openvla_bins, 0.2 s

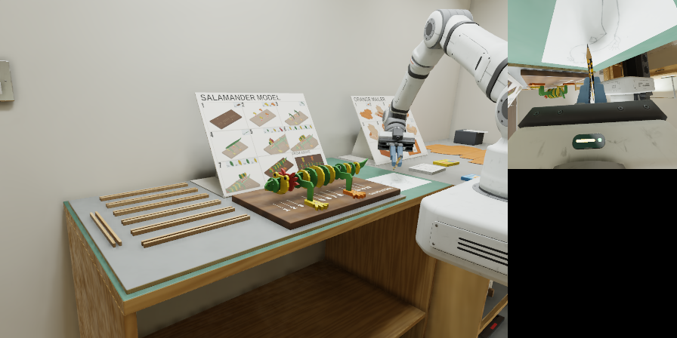R 461 -23 1076, -23 74 -63, 96 8 -25, 6. Base. Camera 293, 2 -97 -24

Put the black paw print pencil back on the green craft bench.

126 123 140 128 128 128 9 128 128 128
